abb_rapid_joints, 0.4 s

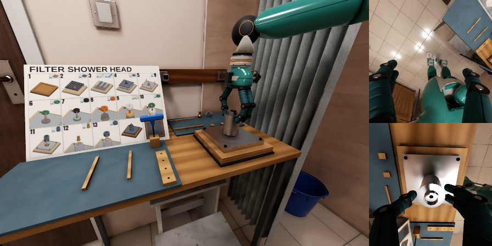R joints -29 93 33 114 93 -79 -135, 300 -502 111, 1 2 -100, -88 47 0, 55, tips 0 -37 146, 12 35 147, -12 36 147. L joints 122 79 -67 115 -53 101 -16, 342 184 389, 0 -7 -100, 4 -100 7, 126, tips 0 75 145, 12 -74 147, -12 -74 147. Torso joints 464. Base. Head -52 22. Camera 165 -73 250, 58 -73 -37, -78 -62 0
T_ROB_R: MoveAbsJ [-29.3,92.7,32.9,113.5,93.3,-79.4,-135.1], vmax, fine, tool0;
T_ROB_R: g_MoveTo 54.9;
T_ROB_R: Set_thumb [0.0,-36.5,145.8];
T_ROB_R: Set_index [11.5,35.2,146.8];
T_ROB_R: Set_middle [-11.5,35.7,146.6];
T_ROB_L: MoveAbsJ [122.4,78.5,-66.9,115.4,-52.6,101.1,-16.4], vmax, fine, tool0;
T_ROB_L: g_MoveTo 126.1;
T_ROB_L: Set_thumb [0.0,75.1,145.4];
T_ROB_L: Set_index [11.5,-74.0,146.6];
T_ROB_L: Set_middle [-11.5,-74.0,146.6];
Set_torso [464.3];
Set_base [0.0,0.0,0.0];
Set_head [-51.6,21.9];

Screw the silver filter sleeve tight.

T_ROB_R: MoveAbsJ [-29.4,92.7,32.8,113.9,92.6,-79.1,-134.7], vmax, fine, tool0;
T_ROB_R: g_MoveTo 53.1;
T_ROB_R: Set_thumb [0.0,-34.2,145.9];
T_ROB_R: Set_index [11.5,33.4,146.8];
T_ROB_R: Set_middle [-11.5,33.8,146.7];
Set_base [0.0,-0.1,0.0];
